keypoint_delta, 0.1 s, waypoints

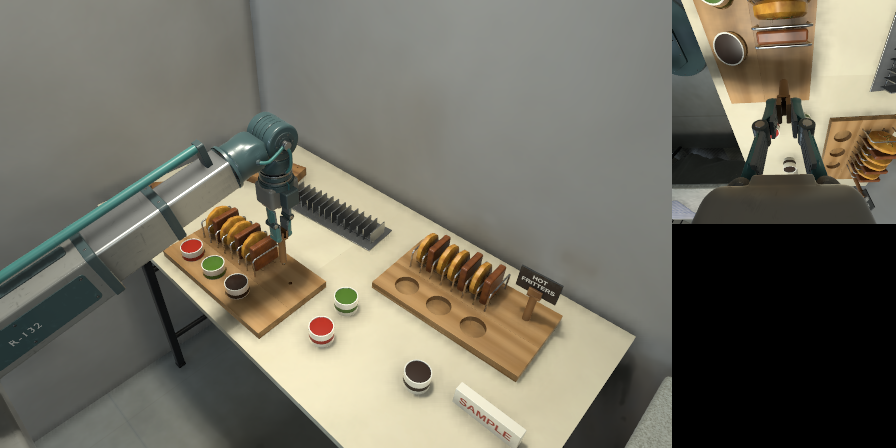R -115 690 784, 0 100 0, 70 0 71, 15. Base. Camera 1636, 0 65 76, 100 0 0

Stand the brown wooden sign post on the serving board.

R511537489505500504495500495 B500500500
